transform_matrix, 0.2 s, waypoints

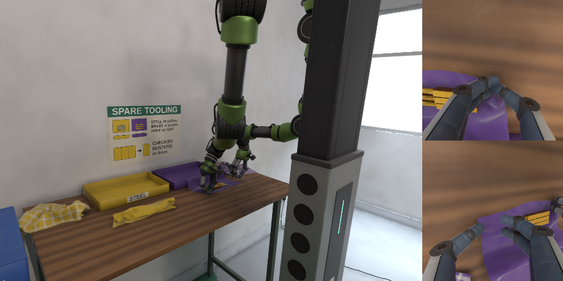R 414 -185 892, 0 33 -95, 0 95 33, 27, tips 0 -22 145, 12 22 146, -12 22 146. L 413 22 858, 0 -2 -100, 0 100 -2, 0, tips 0 6 146, 12 2 145, -12 -5 148. Base. Camera -430 777 1344, 73 -66 -21, -66 -75 4
right matrix: -1.000 0.002 -0.002 0.414 0.001 0.945 0.326 -0.185 0.002 0.326 -0.945 0.892; gripper: 0.027; thumb: 0.000 -0.022 0.145; index: 0.012 0.022 0.146; middle: -0.012 0.022 0.146
left matrix: -1.000 -0.003 -0.001 0.413 -0.003 1.000 -0.024 0.022 0.001 -0.024 -1.000 0.858; gripper: 0.000; thumb: 0.000 0.006 0.146; index: 0.012 0.002 0.145; middle: -0.012 -0.005 0.148
base: 0.000 0.000 0.000

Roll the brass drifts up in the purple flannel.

right matrix: -1.000 -0.001 0.006 0.415 0.001 0.967 0.255 -0.184 -0.006 0.255 -0.967 0.888; middle: -0.012 0.021 0.146
left matrix: -1.000 -0.003 -0.005 0.413 -0.003 0.994 -0.110 0.022 0.005 -0.110 -0.994 0.858; thumb: 0.000 -0.020 0.130; index: 0.012 0.018 0.136; middle: -0.012 0.018 0.136
